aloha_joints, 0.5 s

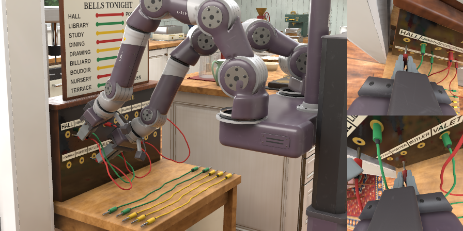R joints -42 60 22 72 42 -27 5, 554 168 138, 71 24 -66, 0 -94 -34, 13. L joints 10 25 40 94 -30 -26 27, 569 230 228, 70 -10 -70, 1 -99 15, 13. Torso joints 825. Base. Camera -532 1380 646, 55 -81 -22, -83 -56 1
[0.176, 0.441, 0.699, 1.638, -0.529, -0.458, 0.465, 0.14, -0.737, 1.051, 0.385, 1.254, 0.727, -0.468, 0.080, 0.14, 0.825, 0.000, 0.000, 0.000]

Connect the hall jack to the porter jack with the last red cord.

[0.174, 0.446, 0.697, 1.634, -0.528, -0.457, 0.468, 0.00, -0.722, 1.117, 0.360, 1.187, 0.727, -0.447, 0.064, 0.00, 0.825, 0.000, 0.000, 0.000]
